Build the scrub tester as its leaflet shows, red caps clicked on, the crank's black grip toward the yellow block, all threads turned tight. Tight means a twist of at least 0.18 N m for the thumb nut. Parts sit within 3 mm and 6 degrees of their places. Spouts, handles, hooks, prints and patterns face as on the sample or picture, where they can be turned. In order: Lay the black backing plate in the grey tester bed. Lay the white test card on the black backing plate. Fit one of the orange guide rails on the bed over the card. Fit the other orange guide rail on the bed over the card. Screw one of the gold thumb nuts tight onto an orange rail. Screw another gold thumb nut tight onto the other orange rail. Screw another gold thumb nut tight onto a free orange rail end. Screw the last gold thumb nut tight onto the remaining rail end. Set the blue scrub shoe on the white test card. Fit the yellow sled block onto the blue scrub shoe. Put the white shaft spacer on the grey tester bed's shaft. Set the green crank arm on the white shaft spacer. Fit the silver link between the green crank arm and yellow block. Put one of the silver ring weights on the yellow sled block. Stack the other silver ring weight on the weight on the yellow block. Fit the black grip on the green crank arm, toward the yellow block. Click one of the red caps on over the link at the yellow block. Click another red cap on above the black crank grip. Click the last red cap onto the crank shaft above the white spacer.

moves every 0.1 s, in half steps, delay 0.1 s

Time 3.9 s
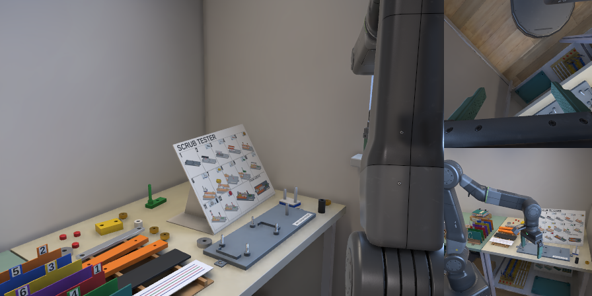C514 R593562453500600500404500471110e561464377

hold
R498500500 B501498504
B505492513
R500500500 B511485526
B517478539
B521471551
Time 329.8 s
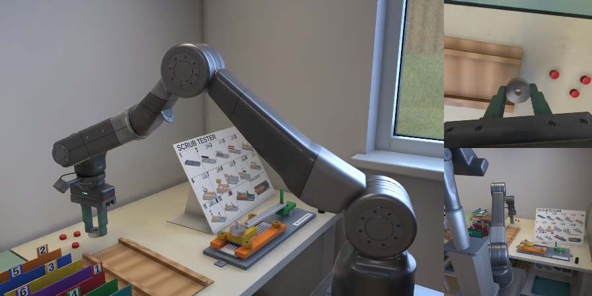C514 R422611482499600500411499545038e491505441

R609470499500498500500
R609472499500498500500
R609472499500496497500
R610472500
R609474499500498500500
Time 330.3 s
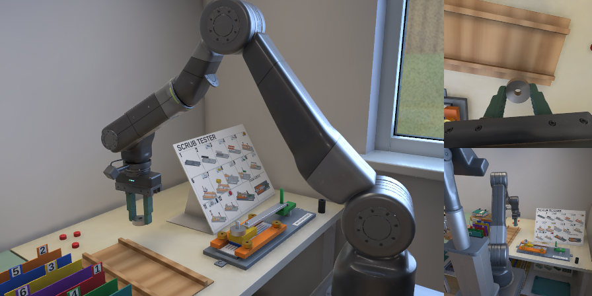C514 R451603482500600500409500543038e510486440

R609474499500498500500
R609474499
R607474500499498499500
R609474499500496500500
R609476499
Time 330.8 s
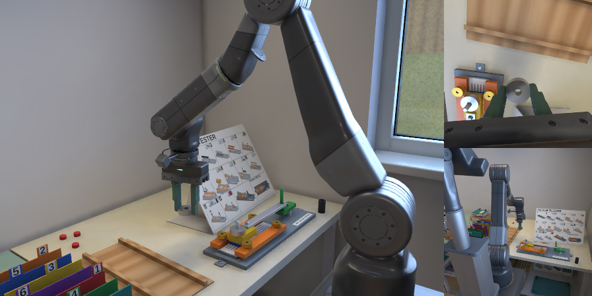C514 R481597482500600500409500541038e530474437

R605478497501498499500
R595482499500498497500
R576492500
R554500500500498500500
R528502500500498500500
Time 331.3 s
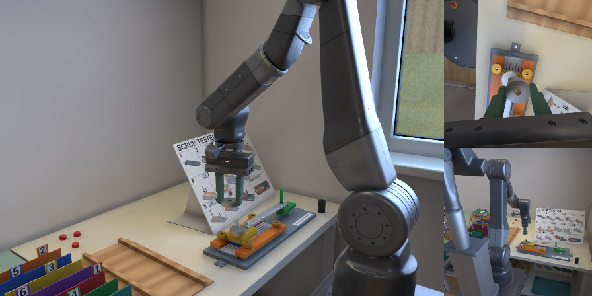C514 R507592481500600500408500539038e547467432

R510500499
hold
hold
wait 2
R499500499
hold
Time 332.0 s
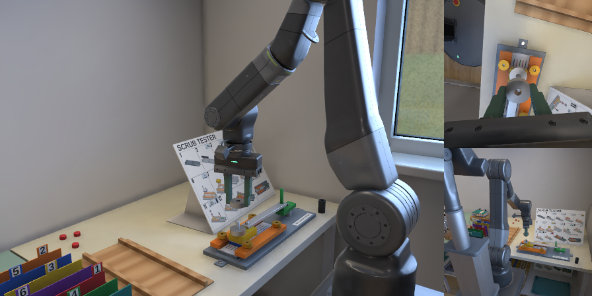C514 R511592481500600500407500538038e549466431

hold
hold
R501510499
R501522499
R500532500
R503536500
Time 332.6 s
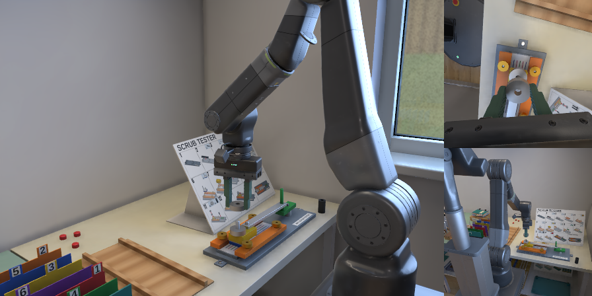C514 R510595481500600500407500538038e547467433

R503532500
R500522500
R501512499
R501506499
R501504499
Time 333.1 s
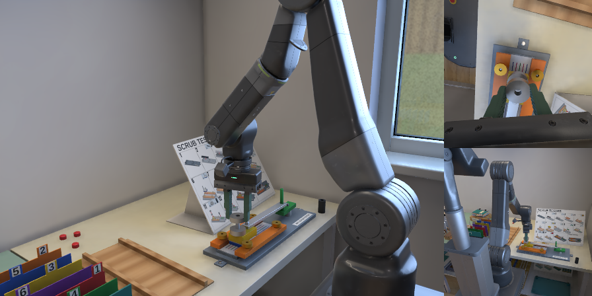C514 R510603482500600500407500538038e542469437

R501506499
R501512499
R501518499
R501518499
R500516500
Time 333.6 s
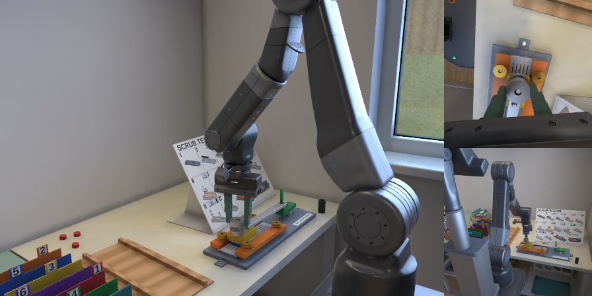C514 R511606481500600500407500538038e539471439

hold
R501502499
hold
hold
R500500500500500500512
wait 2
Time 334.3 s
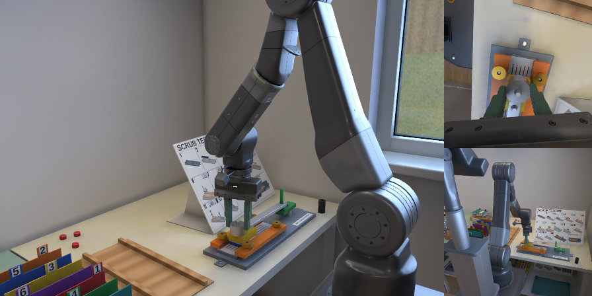C514 R511608482500600500407500538038e538471440

hold
R501500499
hold
hold
hold
R501476499500502500500
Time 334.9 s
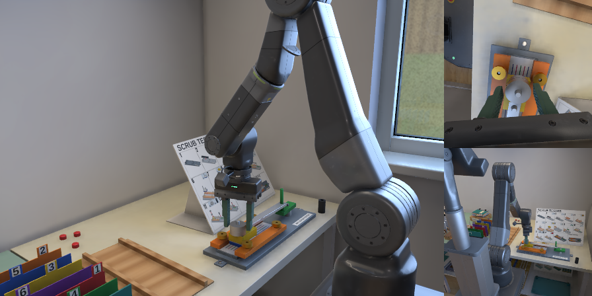C514 R511608482500600500407500538050e538472440

R504450501500506500500
R517430514500512500500
R532424530500518500485
R552436547500522500500
R569456561500524500500
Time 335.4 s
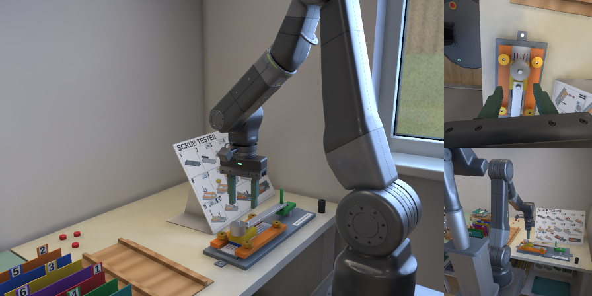C514 R515593486500600500412500548050e548467434

R576476571501524499500
R579490574501524499500
R581500575501524499500
R582506574500526497500
R582512574500524497500
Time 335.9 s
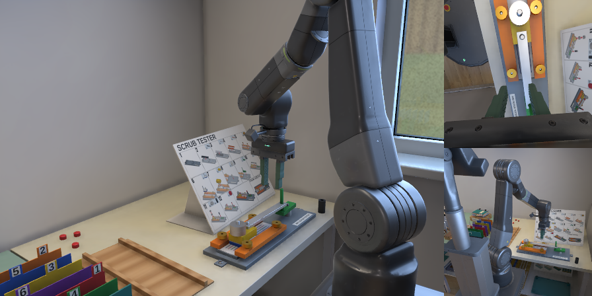C514 R537588506499600500425500567035e556467439

R580514575501524499500
R580514575501524499500
R581514572500524500500
R581518572500524500500
R578524572501524499500
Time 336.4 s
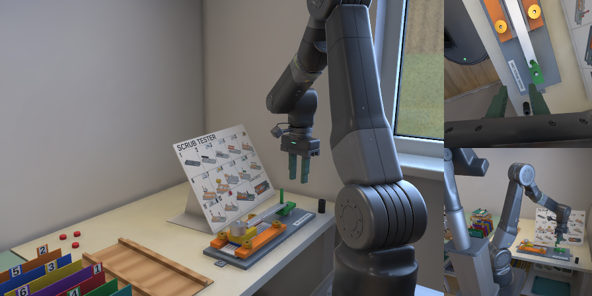C514 R559592526499600499443500582035e560471455

R576532571501524499500
R572542567501524499500
R562556557501524499500
R549564544501522499500
R531562526501518499500
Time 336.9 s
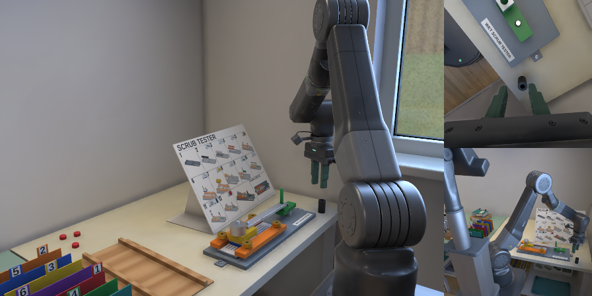C514 R578604544500600499463501593035e566482475

R514552511503514500500
R504530501
R501510499
hold
hold
hold
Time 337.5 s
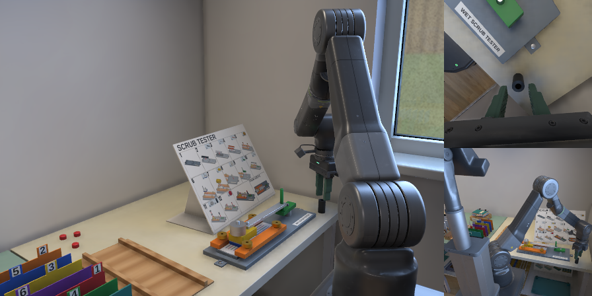C514 R581613547500600500470500596035e568488484

hold
R497496497
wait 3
R500518497
R500538497
R499542499
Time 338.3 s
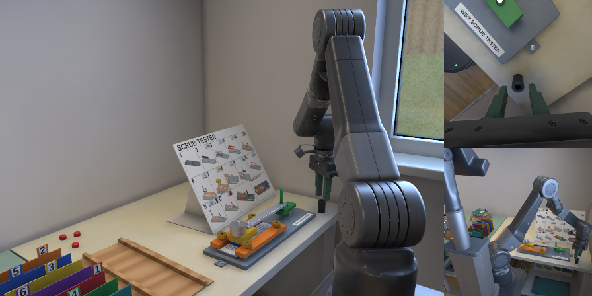C514 R581614547500600500470500596035e568489484

R499532499
R500516497
hold
hold
R500498497500500500465
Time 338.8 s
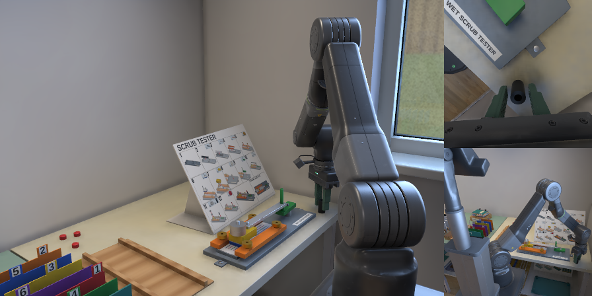C514 R581622547500600500470500596035e568492488

hold
hold
hold
hold
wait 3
R497482497
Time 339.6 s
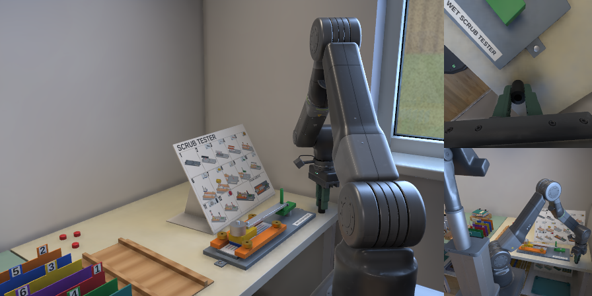C514 R581622547500600500470500596020e568492488

R494466494
R480452486501498499500
R465444476501496499500
R448438467503496500500
R441436463504496499500
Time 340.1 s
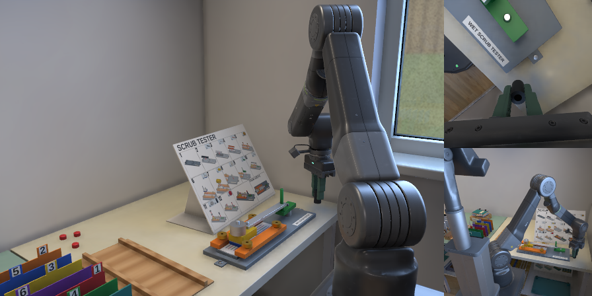C514 R575611543500600501469499595020e565486481

R438436460503494497500
R436440459501494499500
R435442457503496500500
R434442459503496500500
R438448460503494500500
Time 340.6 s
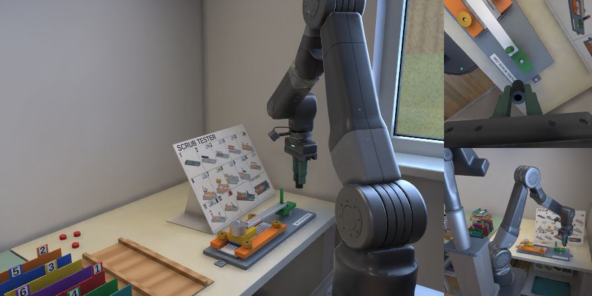C514 R557594533502600505464496593020e559475463

R445456465
R455470469501498499500
R466484477501498499500
R482494487
hold
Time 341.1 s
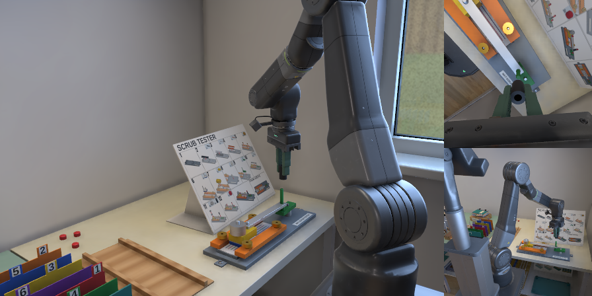C514 R545586525503600507461495592020e556470450

hold
hold
hold
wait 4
R501516501
R503532503499500501500
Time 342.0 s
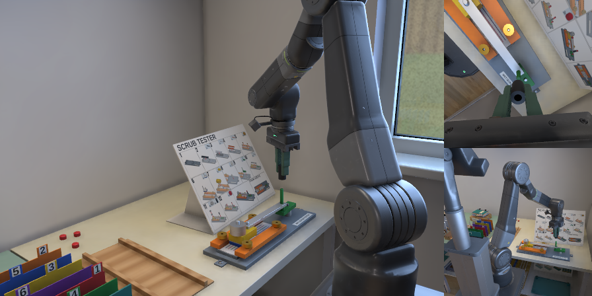C514 R545586525503600506461495592020e556470450

R501536501
R500530500
R500518500
R501510499
R501508499
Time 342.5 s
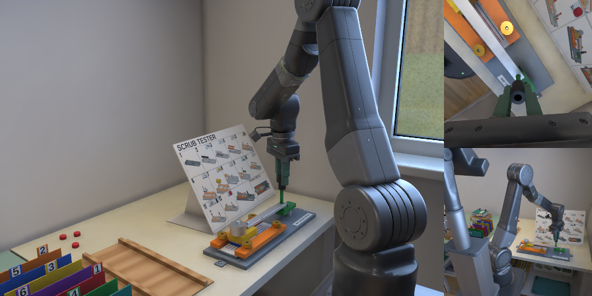C514 R545594526502600505461496592020e554472456

R500510500
R500518500
R501528499
R501534499
R501534499
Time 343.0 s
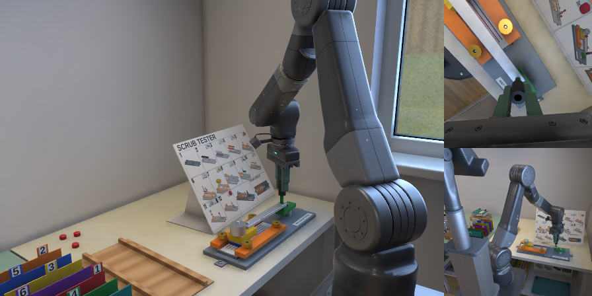C514 R545600526502600505461496592020e553474459

R500530500
R501524499
R501512499
hold
hold
R500502497500500500511
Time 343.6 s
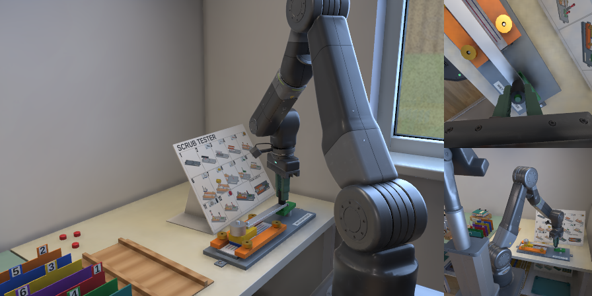C514 R545606526502600506461496592020e551477464

hold
hold
hold
hold
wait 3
R500474500
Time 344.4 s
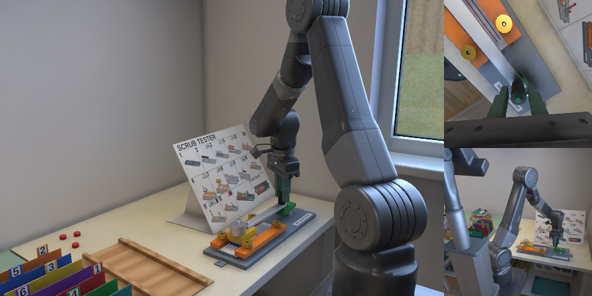C514 R545606526502600505461496592031e551477464

R494454497
R466460480499500501500
R435478463497500503500
R415492455499502504500
R405500450499502504500
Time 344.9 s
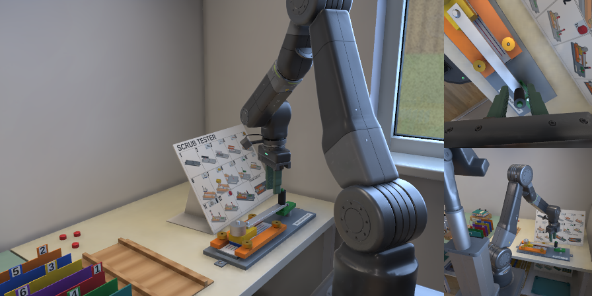C514 R535599522501600505462496592031e550474457

R401502449497502506500
R402502450497502506500
R402502450497502506500
R401504452497502506500
R401504455497502506500
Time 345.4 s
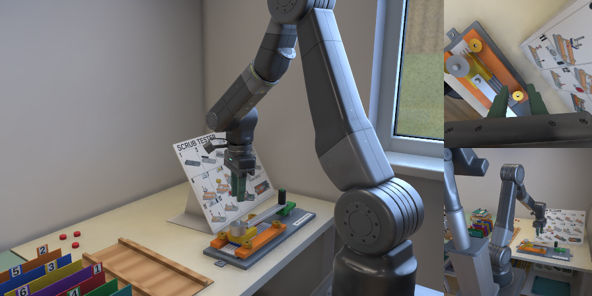C514 R508600508497600503464496593031e541474450

R401506457497502506500
R398508463497502506500
R397510467497502506500
R395510477497502506500
R394512484497502506500
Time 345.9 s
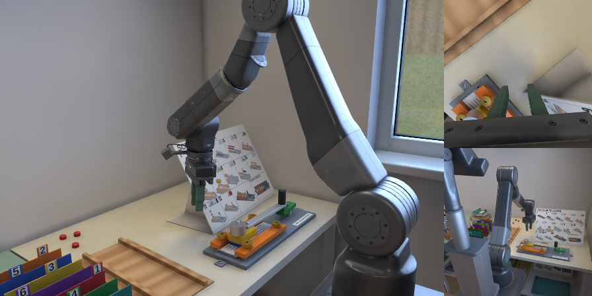C514 R480602498493600500466497594031e528478447

R395518494497502506500
R397520504497502506500
R395520511497500506500
R397520513497500506500
R397522513497502506500
